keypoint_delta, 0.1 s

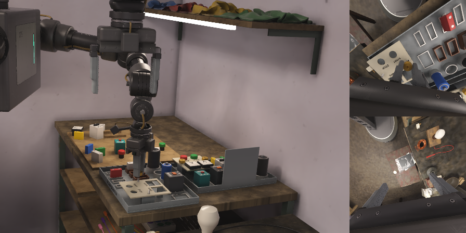R -91 180 912, 0 100 0, 95 0 30, 110. L -81 544 1371, 0 100 0, 35 0 94, 22. Camera 628, 2 25 97, 100 -7 0

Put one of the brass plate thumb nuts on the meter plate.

R500500499 L500502500496500489504500510
